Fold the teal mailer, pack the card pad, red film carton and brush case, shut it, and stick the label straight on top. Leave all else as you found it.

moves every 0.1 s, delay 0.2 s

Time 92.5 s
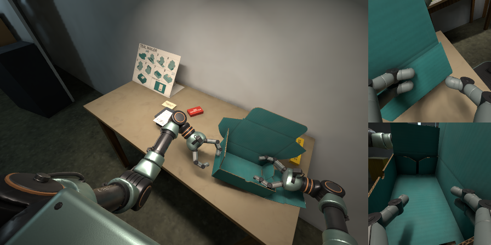C546 R583654332414513549547488587077t500454645i512545647m488552646e591618244 L533645337568548444428531438047t500533630i512470630m488467631e461624298

Rt500501500 L505494500487494509500
Ri500499500 L503499501494498504500i500495501m500500499
Rm500495501 L502502501i500495502
Li500494502
Rm500496501 L503502501500499499500t500496500i500502502m500505500
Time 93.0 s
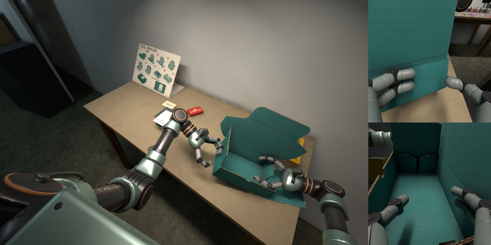C546 R583654332414513549547488587077t500455645i512545647m488552646e591618244 L534641336568544442436499423047t500533629i512471629m488468631e462623298

Rt500499500i500501500 L504503501504494496500i500503501
L505505500506488492500t500496500i500504501m500505500
L506505500506486489500t500494500i500504501m500505500
L506504501505485488500m500505500
Rt500502500i500498500m500494501 L506504502504485489500
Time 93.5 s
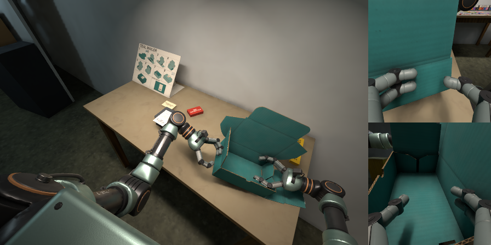C546 R583654332414513549547488587077t500455645i512545647m488552646e591618244 L535641336576543451443507418039t500530629i512474629m488472631e459626293

Rt500505500i500496500m500492501 L505503502504487490500t500501500i500500501m500501500
L504502502503489492500t500499499i500501500m500502499
Rt500502500i500499500m500494501 L502501502504491493500t500496498i500503499m500503499
Rt500499500i500501500m500495501 L501501502508493493500
Rt500497500i500502500m500496501 L501500502511494493500t500499502i500499501m500499501
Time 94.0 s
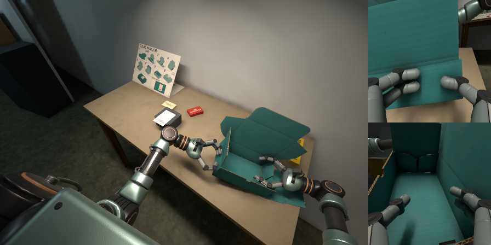C546 R583654332413513549547488587072t500458646i512542647m488551646e591618244 L538642337592530475467523409031t500526629i512478630m488478630e451631281

Rt500497500i500502500m500497501
Rt500497500i500502500 L502501502502498498500t500503503
hold
Lt500503503
Rt500499500i500501500m500496501 L503501502501499499500t500508503i500494500m500494500
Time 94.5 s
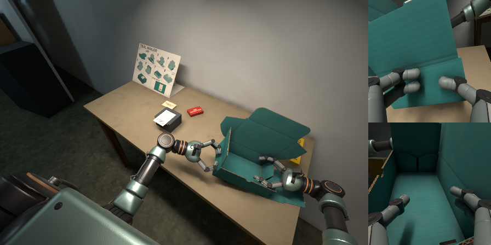C546 R583654332413513548547488587075t500456646i512544647m488552646e591618244 L538641337596524485477537410028t500523628i512478630m488478630e448633275

Rt500499500 L503500503507498497500t500514504i500490500m500490500
L503498503514498494500t500515504
L503496501520501492500t500514503
L504496500524505491500i500498500m500498500
Rt500503500i500498500m500494501 L505495499527507491500
